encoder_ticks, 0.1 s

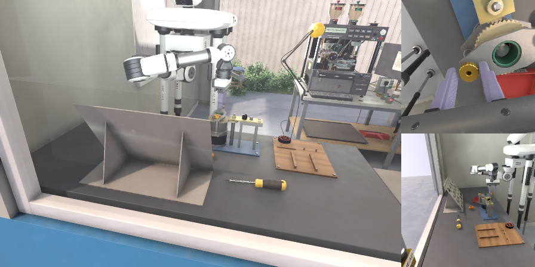R joints 20 98 -68 133 -70 100 -148, 461 242 169, 0 0 -100, 99 -11 0, 32. Torso joints 624. Base. Camera 1499 366 517, -89 -18 -43, -22 97 4
2275,3161,1270,3556,1256,3186,368,32,624,0,0,2048

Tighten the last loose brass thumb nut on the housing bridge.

2266,3139,1278,3556,1248,3207,231,9,625,0,0,2048
